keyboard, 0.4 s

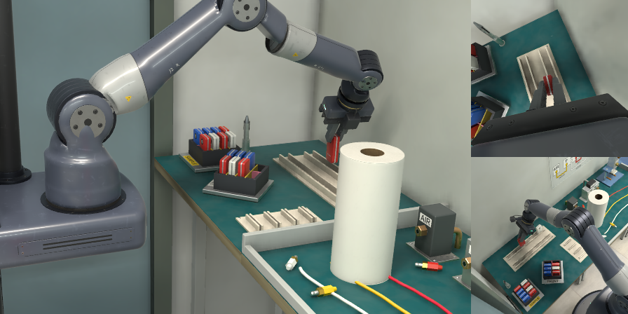R 253 576 1756, -17 84 52, 95 0 30, 15. Base. Camera 677, 1 34 94, 100 -3 0

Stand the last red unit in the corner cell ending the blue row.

> a67 r19 s44 k1 e18 j6 x4
